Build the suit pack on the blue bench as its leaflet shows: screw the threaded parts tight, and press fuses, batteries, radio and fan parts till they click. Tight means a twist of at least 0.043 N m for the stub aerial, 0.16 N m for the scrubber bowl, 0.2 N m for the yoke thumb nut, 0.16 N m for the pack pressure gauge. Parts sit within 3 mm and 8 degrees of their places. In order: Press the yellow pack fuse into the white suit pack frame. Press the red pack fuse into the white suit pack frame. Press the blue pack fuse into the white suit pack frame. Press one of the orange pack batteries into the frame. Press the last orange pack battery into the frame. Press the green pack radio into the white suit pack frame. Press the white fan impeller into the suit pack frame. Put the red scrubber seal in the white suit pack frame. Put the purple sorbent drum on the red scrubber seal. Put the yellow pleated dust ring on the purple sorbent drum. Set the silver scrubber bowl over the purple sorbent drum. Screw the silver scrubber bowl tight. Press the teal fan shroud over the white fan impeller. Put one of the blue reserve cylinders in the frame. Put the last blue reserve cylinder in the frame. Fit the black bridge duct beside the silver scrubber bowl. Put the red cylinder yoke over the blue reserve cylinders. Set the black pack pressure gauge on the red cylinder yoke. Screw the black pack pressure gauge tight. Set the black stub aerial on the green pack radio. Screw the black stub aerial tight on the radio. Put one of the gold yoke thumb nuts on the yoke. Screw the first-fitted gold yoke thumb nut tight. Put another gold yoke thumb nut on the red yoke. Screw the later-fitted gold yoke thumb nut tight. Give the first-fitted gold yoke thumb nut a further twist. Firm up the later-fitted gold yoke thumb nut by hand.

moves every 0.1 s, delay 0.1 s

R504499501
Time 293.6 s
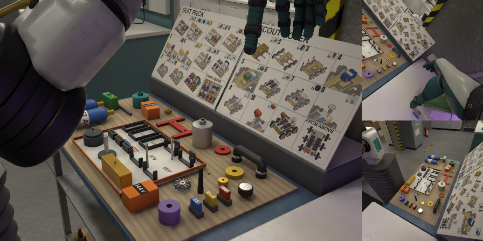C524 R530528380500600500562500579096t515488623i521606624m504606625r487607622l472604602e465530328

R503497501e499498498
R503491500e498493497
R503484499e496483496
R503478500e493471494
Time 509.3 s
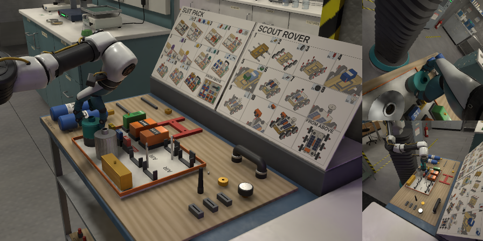C524 R435618505501600500411501545051t515514624i524581625m506580624r490543556l478542550e398564448

hold
R500506499
R500500499
R500497500
R499495500
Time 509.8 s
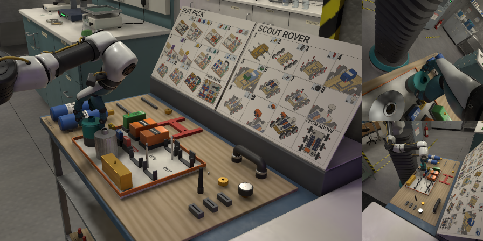C524 R435618505500600499411500545051t515514624i524581625m506581624r490543556l478542550e398564448

hold
hold
Rt502527494i499486498m500486497
Rt501510499i500495500m500495499
Rt500499500i500501500m500501500
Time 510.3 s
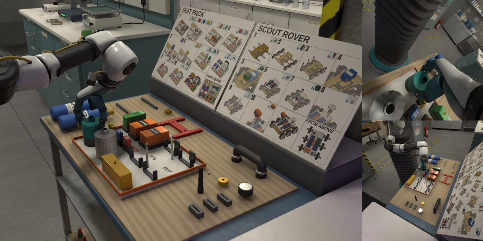C524 R435618505500600499411500545052t515514624i524582625m506581625r490543556l478542550e398563447

Rt500497500i500503500m500503500
Rt500496500i500505500m500505500
Rt500488500i499511500m500511500r500500503l500498504
Rt500491500i499508500m500508500r500499504l500499503
Rt500495500i499502500m500502500r500498507l501498506
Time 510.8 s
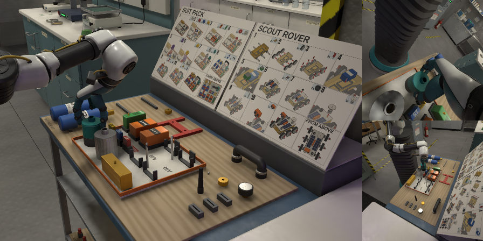C524 R435617505500600499411500545070t515505624i524591626m506590625r490543558l478541552e399563447

R499498500r500499504l500499503
R499495500t500501500r500501503
R499489500i500499500r500500502l500500502
R499479501r500500502
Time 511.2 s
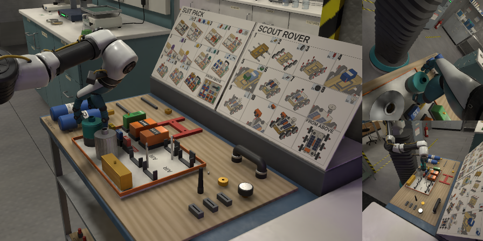C524 R435616505500600499411500545072t515503624i523591626m506590625r490541563l478539556e399563446

R499472501
R499479500r500499501l501500502
Rr500499501
hold
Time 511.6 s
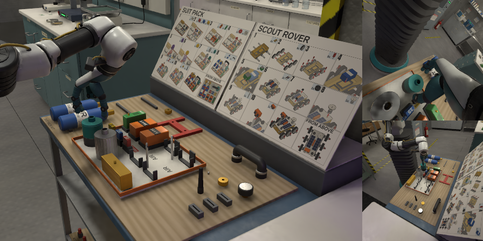C524 R436608505500600499411501545071t515504624i523590626m506590625r490541565l478539558e401557443

Rr500500501
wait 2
R499498501
hold
R499499501
hold
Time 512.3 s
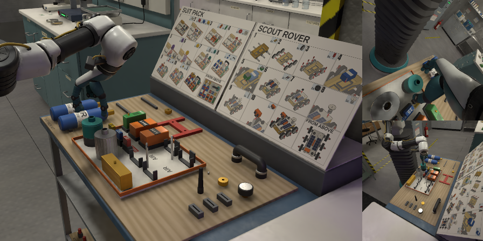C524 R436608505500600499411500545071t515504624i523590626m506590625r490541566l479539560e402557444

hold
hold
R492491518500508500500t500504500i500496500m500496500
R484485536500515500500
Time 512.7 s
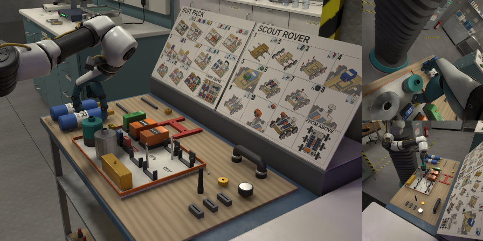C524 R435608505500600499411500546071t515504624i523590626m506590625r490541566l479539560e401557444

R479488546500518500500t500502500i500501500m500499500
R478495549501519500500t500510500i500497500m500496500r500500499l500500499
R478499551501520500500t500501500i500501500m500499500r500499500l500499500
R480501548501519499500t500507500i500496500m500496500r500500499l500500499
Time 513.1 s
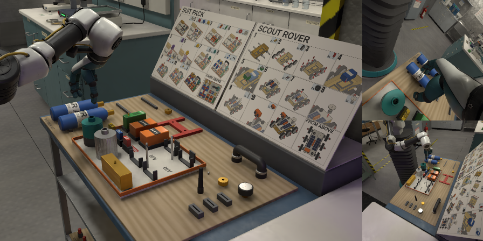C524 R427604525500600499427500568060t515511624i523587626m506585625r490541566l479539559e399564449

R484510538501516499500t500496500i500499500m500501500r500500501l500500501
R488520527500513500500
R492527514500508500500
R496526505500504499500
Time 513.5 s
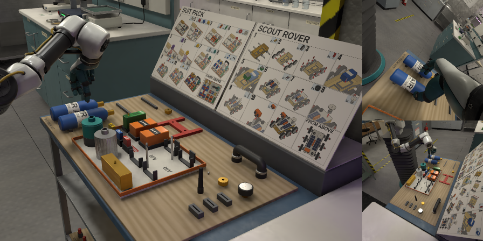C524 R421610540499600500444500583062t515509624i523585626m506585625r490540566l479539560e390577460

R499517501
R499507500
R499501500
R499500500
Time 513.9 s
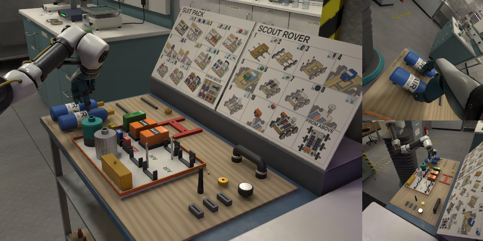C524 R420617540500600500446500584063t515508624i523585626m506586625r490540566l479539560e385581463

hold
hold
hold
R499507500500501500500
R500516500
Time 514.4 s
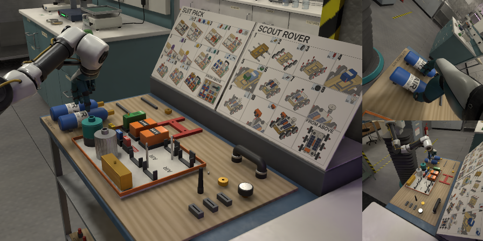C524 R421619540500600500446500584063t515508624i523585626m506586625r490540566l479539560e385581463

R499521500
R499521500
R499517500
R499511501
